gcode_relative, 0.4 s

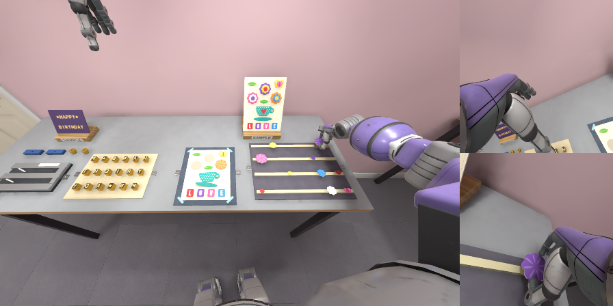R 500 -554 36, 0 0 -100, 85 -52 0, 30, tips 16 16 108, 16 77 109, 7 44 67, -10 42 59. L 552 182 492, 0 0 -100, -100 0 0, 96, tips 15 12 123, 21 -106 124, 4 -106 125, -13 -107 122. Base. Head -11 52. Camera 86 -15 596, 61 -12 -78, -20 -98 0

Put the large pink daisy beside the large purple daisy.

T1 G91 G1 X5.7 Y80.0 Z16.3 A0.1 B0.2 C6.3 S26.8
